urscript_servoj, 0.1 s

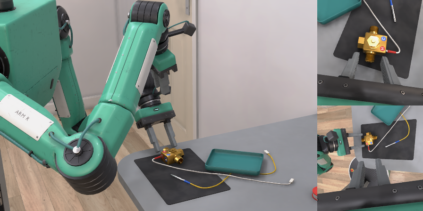R joints 71 28 -47 116 -90 104 41, 495 -60 270, 3 38 -93, 64 -72 -27, 22. L joints 6 5 -17 131 24 -99 162, 472 77 31, 41 -46 -79, -75 -67 0, 45. Torso joints 586. Camera 744 -1282 730, -19 90 -38, 98 19 -3
servoj([1.2444, 0.4955, -0.8288, 2.0174, -1.5760, 1.8227, 0.7228]) # right
rq_move(203) # right
servoj([0.0965, 0.0870, -0.2992, 2.2878, 0.4261, -1.7257, 2.8304]) # left
rq_move(152) # left
set_torso([0.586])

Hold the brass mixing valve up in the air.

servoj([0.0728, 0.0629, -0.2919, 2.2663, 0.3984, -1.6997, 2.7929]) # left
